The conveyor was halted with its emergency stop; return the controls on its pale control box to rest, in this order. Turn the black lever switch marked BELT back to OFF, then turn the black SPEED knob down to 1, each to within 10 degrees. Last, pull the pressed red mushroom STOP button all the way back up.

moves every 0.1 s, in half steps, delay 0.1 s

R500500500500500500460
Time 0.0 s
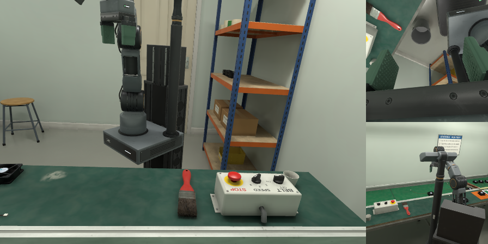C519 R452499418501600500425501566094e444492491

R511506498499502498460
R527516495498506497460
R550526491495508496460
R569536486493512492461
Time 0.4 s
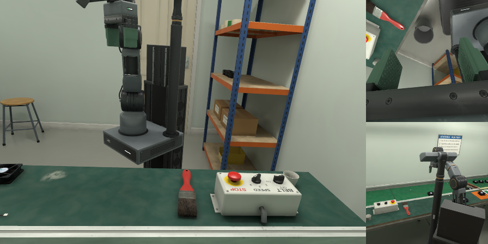C519 R458502417503600498427503569074e445491492

R581544484492516491500
R587546482492516491500
R591548480491516489500
R591550480491516489500
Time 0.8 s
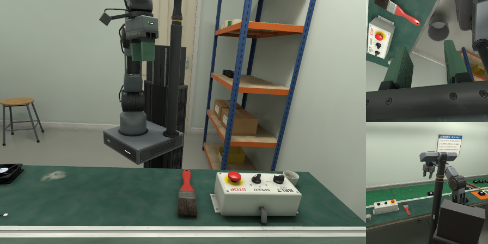C519 R477512413509599491436512576044e448491493

R591550480493516488500
R592550482493516488500
R589548481493516488500
R592550482492516486500
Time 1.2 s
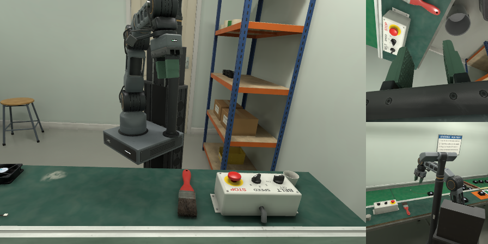C519 R497523409515598485448521583044e453493491

R591550480492514486500
R589550481494514487500
R590550479494514487500
R590550479493514485500
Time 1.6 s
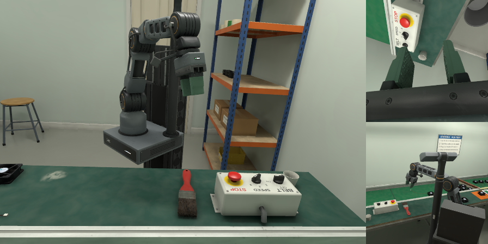C519 R516534405522595479459529587044e459496486

R591550480493514485500
R590550479494512487500
R590550479494512487500
R587552478493512485500
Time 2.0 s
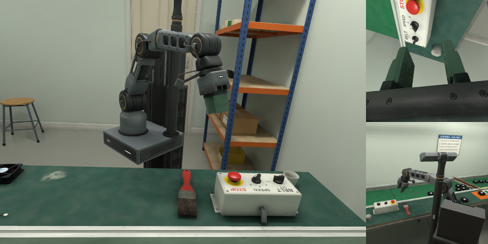C519 R536545400529592473471536589044e468502480

R587552478493512485500
R586554476494512487500
R586556476494510487500
R583556475494510487500
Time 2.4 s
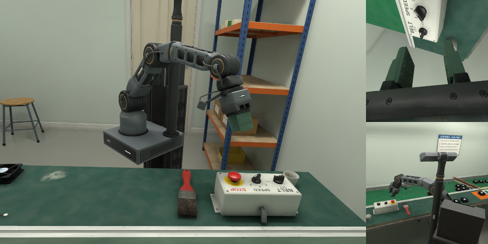C519 R554556395535588467482541589044e479511474

R576556475494510487500
R566558474496508489500
R548550476497506490500
R530540480
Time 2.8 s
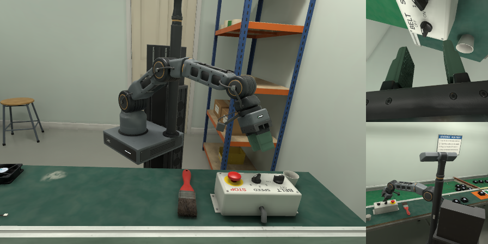C519 R569569390539584462491544589044e488524469

R513524487498502497500
hold
hold
hold
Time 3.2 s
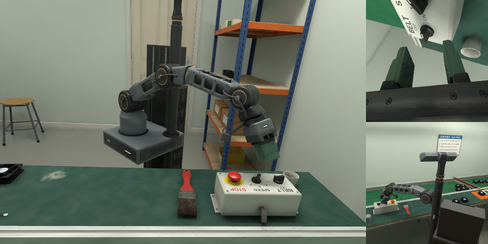C519 R570572389540583461493545589044e490527467

R499500498
hold
Re500494500
Re500486500
R498502501e502478499
Re502474499
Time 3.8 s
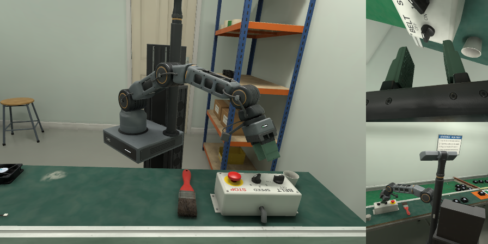C519 R570572389540583461493545589044e490524467

Re502472496
Re502470496
Re502468496
Re502468496
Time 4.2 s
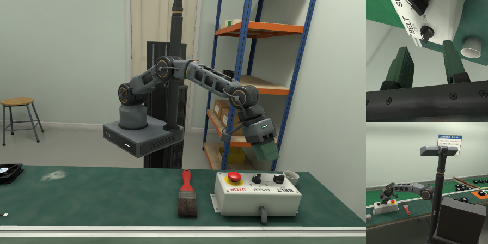C519 R570572389540583461493545589044e490518467

Re504470495
Re504472495
R498500501e502476496
Re502480496
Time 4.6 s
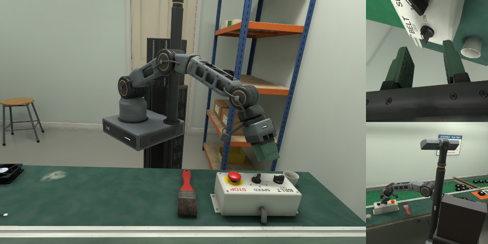C519 R570572389540583461493545589044e491512466

R500496500e503484498
Re502488499
hold
hold
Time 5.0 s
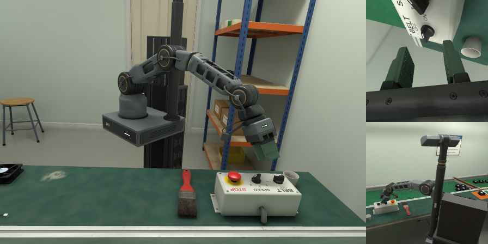C519 R570572389540583461493545589044e492509466

hold
hold
R508508493502500499492
R517520485503500501500
R524532478503502501500
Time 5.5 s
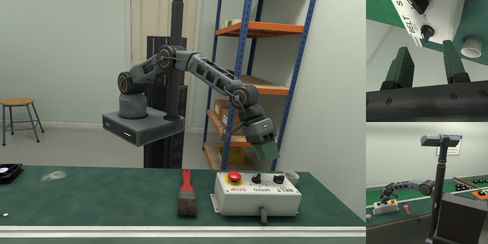C519 R571573388540583462493545589044e493514464

R528534476503504501500
R524534481
R518532484500500500492
R513522487499500498500
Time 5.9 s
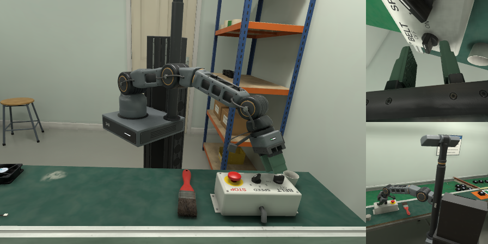C519 R576580383538584463494543590032e497532461

R506514491499500498492
hold
R502502499500500500492
hold
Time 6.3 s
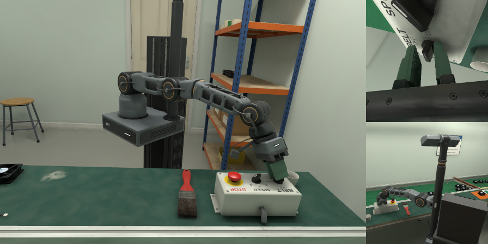C519 R578583382539584462494543590018e498540460

R502502496499500498494
hold
hold
R502502496493488504500
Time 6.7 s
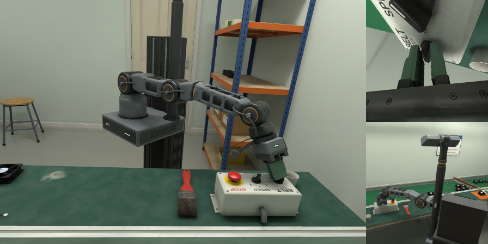C519 R578583382539584463494542590013e498541460

R502502496482466513495
R502502496472444524500
R502502496463428532500
R501502497459418536500
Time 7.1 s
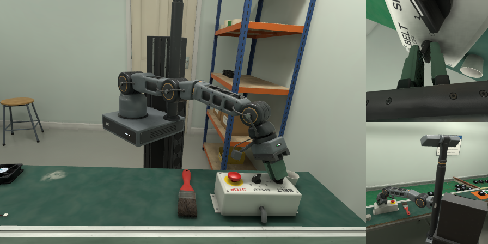C519 R578583382539584463455552572013e497540460

R501502497459414536500
R501502497462418537500
R501504497462424534500
R501508497470438528496
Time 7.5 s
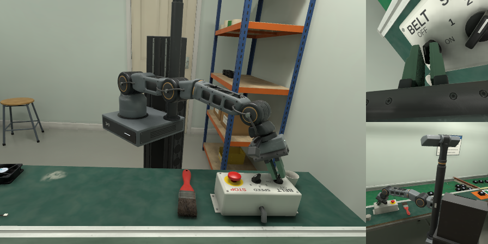C519 R578582382539584463416549523011e497539460

R501510497479458520500
R501512497488478512511
hold
hold
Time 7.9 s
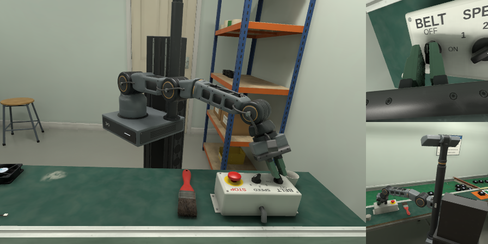C519 R578581382540584463409540492011e497539460

R501512497498500501500
R501512497
hold
hold
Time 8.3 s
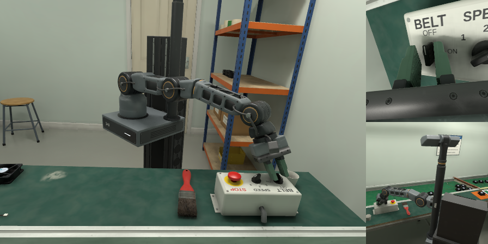C519 R578583382539584462408539492022e497538460

hold
R498498501503504498500
R495494503505510497500
R492484507508516493500
R487476510510522489500
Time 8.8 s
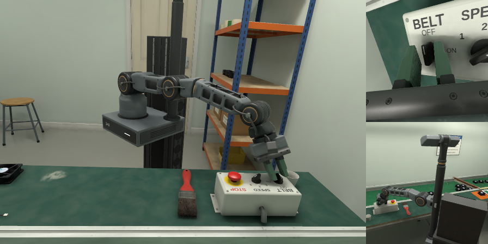C519 R577582383539584463409541497022e497532460

R481478507514526492500
R474484504516528495500
R471492501517528497500
R468494498518528499500
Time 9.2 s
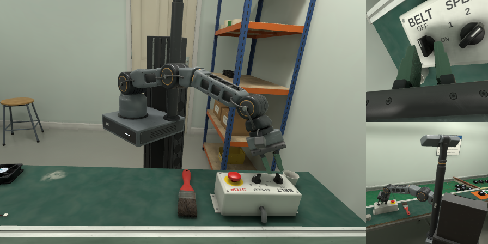C519 R573578384536586464413545519022e495523461

R467496496519528500500
R468500498519528500500
R470502497518528499500
R469504495516530500500
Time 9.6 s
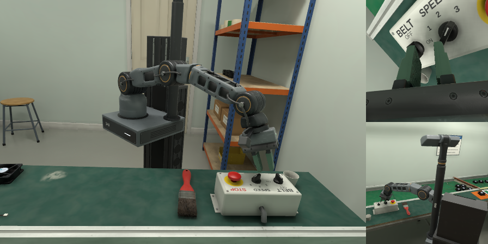C519 R566578383530590470420541543022e493523459

R474508495514530501500
R480510494514530501500
R489518493511526498500
R498524492507522496492
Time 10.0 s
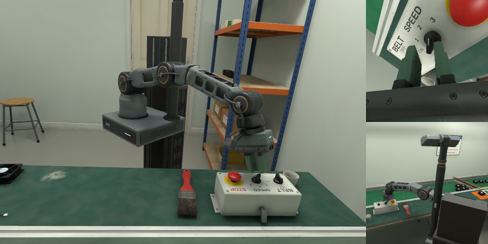C519 R561579382524594474432535565022e492527458

R503520493505518497500
R502516496503512498500
R502508499
R500502500
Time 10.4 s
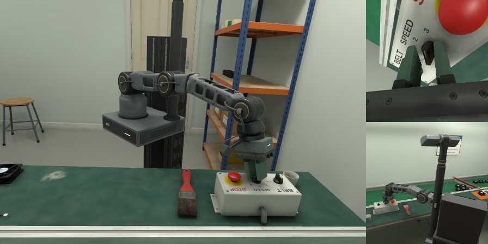C519 R561584381523594475441534573021e493533457

R500502500500500500493
hold
R502502499500500500496
hold
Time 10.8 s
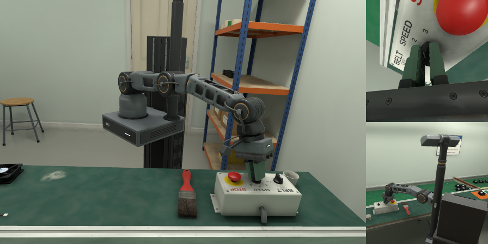C519 R561584381523594475441534573011e493533457

R502502499499500498496
hold
hold
hold
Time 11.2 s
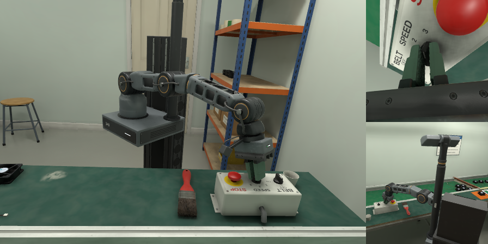C519 R561584381523594475441534573011e493533457

R502502499492472507500
R502502499485442514500
R501502497480418521500
R501502497476404526500
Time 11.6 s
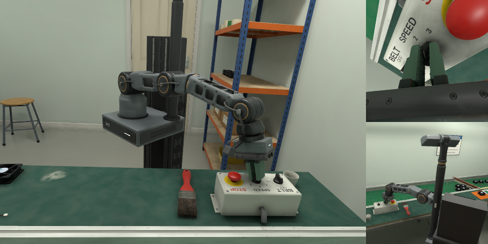C519 R561583381523594475421533551011e493533457

R501504497474398527500
R502506496473396528500
R502508496473396528492
R501510497474398527500
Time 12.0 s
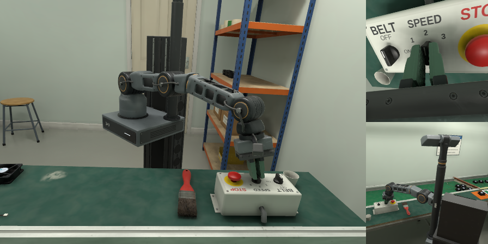C519 R561582381523594475404517477010e493533457

R501510497476402526500
R501510497479412524500
R501510497484436517500
R501510497488460512540
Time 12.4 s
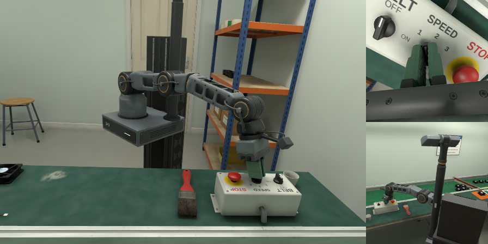C519 R561583381524594476443493418009e493532457

R501510497492480507540
R501508497496492505540
R501508497497496502540
hold
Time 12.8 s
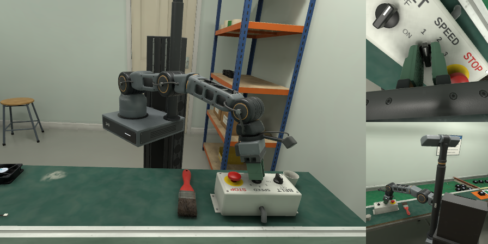C519 R561584381523594475450490414024e493533457

hold
hold
hold
hold
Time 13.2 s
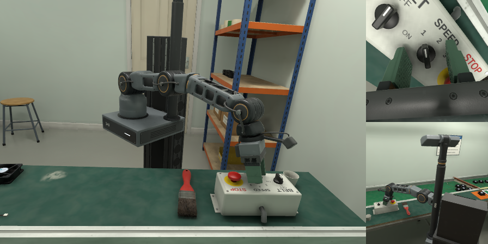C519 R561584381523594474450489414051e493532457

hold
R498488504
R490474506501500502500
R471468506506500506500
R451474504511502510500
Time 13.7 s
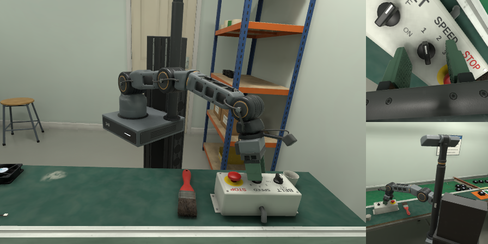C519 R560580382522594475451489414051e492526457

R433486498515502514500
R426500493518502517500
R447522490514502515500
R475536494507502508475
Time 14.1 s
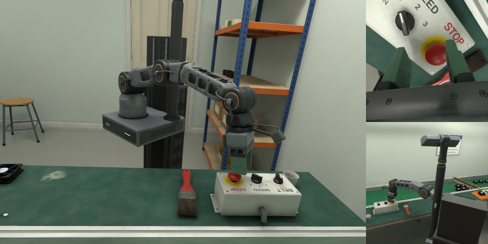C519 R546578381512598485450493413051e488525454

R493534497
R499520498501500502500
R502508499
hold
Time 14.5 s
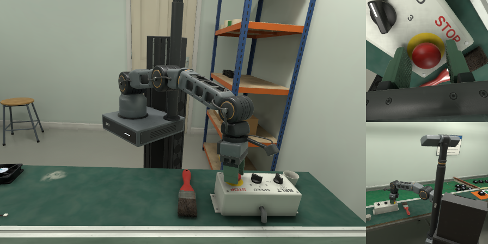C519 R544585380509599488450494414042e488529453

hold
R500500500500500500490
R500500500500500500490
R500500500500500500490
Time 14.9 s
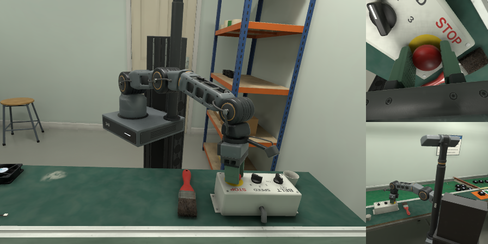C519 R544585380509599488450494414037e488529453

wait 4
R500494500
R500488500
R500482500
R500476500499500498500
R500470500
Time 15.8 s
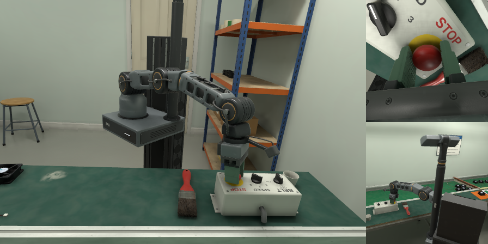C519 R544585380509599488450494414037e488529453

R500468500
R500480500
hold
hold
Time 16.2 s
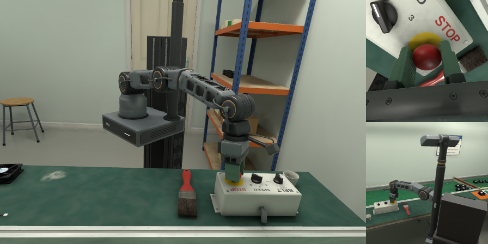C519 R544583380509599488450494414037e488528454

R500480500499500498510
R500480500499500498509
hold
hold
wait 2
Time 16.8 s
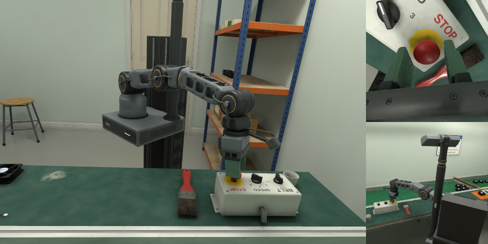C519 R544580380510599487450494414046e488527454

R498494501500500500516
R498476504
R494454509500500500540
R489436513500500500540
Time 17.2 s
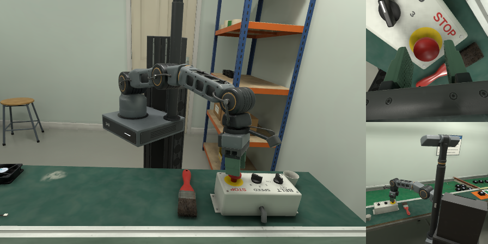C519 R544575381510599487450494414047e487523455

R485426518500500500540
R481430523501500502538
R479440524
R485456521
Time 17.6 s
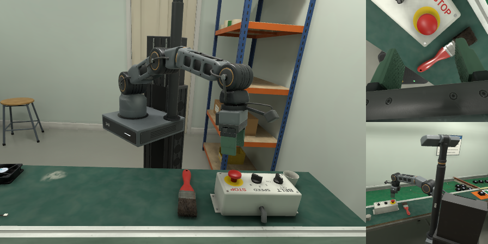C519 R540560385509599487450493414083e484509459

R489474513
R496490505
hold
R500500500
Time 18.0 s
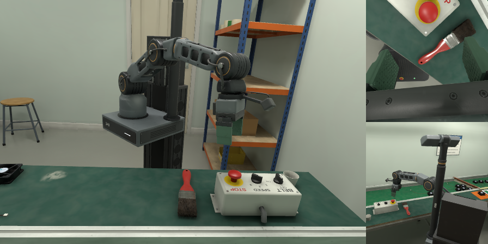C519 R539557387509599487450493414094e483505461

hold
hold
hold
hold
